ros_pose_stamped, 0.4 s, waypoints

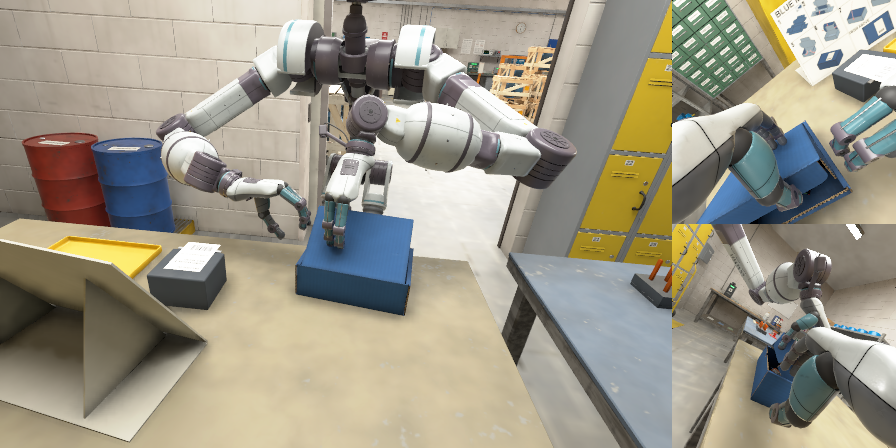R 581 -15 97, 2 59 -81, 6 81 59, 62, tips 21 17 153, 30 99 155, 6 98 154. L 621 118 135, -8 -1 -100, -100 -3 8, 78, tips 21 -5 153, 30 -102 155, 6 -105 154. Base. Camera 1319 291 498, -87 -23 -44, -28 96 6
right_pose: {position: {x: 0.5808, y: -0.0154, z: 0.0966}, orientation: {x: -0.030, y: -0.951, z: -0.308, w: 0.001}}
right_gripper: {position: 0.0617}
right_thumb: {thumb_x: 0.0212, thumb_y: 0.0166, thumb_z: 0.1529}
right_index: {index_x: 0.0297, index_y: 0.0993, index_z: 0.1545}
right_middle: {middle_x: 0.0063, middle_y: 0.0982, middle_z: 0.1538}
left_pose: {position: {x: 0.6213, y: 0.1181, z: 0.1350}, orientation: {x: 0.719, y: -0.694, z: -0.026, w: 0.030}}
left_gripper: {position: 0.0779}
left_thumb: {thumb_x: 0.0213, thumb_y: -0.0052, thumb_z: 0.1532}
left_index: {index_x: 0.0299, index_y: -0.1021, index_z: 0.1546}
left_middle: {middle_x: 0.0059, middle_y: -0.1049, middle_z: 0.1544}
base: {forward: 0.0000, left: 0.0000, turn_left: 0.000}

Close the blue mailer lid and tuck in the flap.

right_pose: {position: {x: 0.5916, y: -0.0415, z: 0.1062}, orientation: {x: -0.129, y: -0.972, z: -0.196, w: -0.010}}
right_gripper: {position: 0.0590}
right_thumb: {thumb_x: 0.0212, thumb_y: 0.0191, thumb_z: 0.1529}
right_index: {index_x: 0.0297, index_y: 0.0973, index_z: 0.1545}
right_middle: {middle_x: 0.0053, middle_y: 0.0983, middle_z: 0.1543}
left_pose: {position: {x: 0.6117, y: 0.1167, z: 0.1104}, orientation: {x: 0.719, y: -0.693, z: 0.037, w: -0.036}}
left_gripper: {position: 0.0649}
left_thumb: {thumb_x: 0.0213, thumb_y: -0.0067, thumb_z: 0.1531}
left_index: {index_x: 0.0294, index_y: -0.1023, index_z: 0.1546}
left_middle: {middle_x: 0.0055, middle_y: -0.1053, middle_z: 0.1544}
base: {forward: -0.0001, left: 0.0002, turn_left: 0.000}
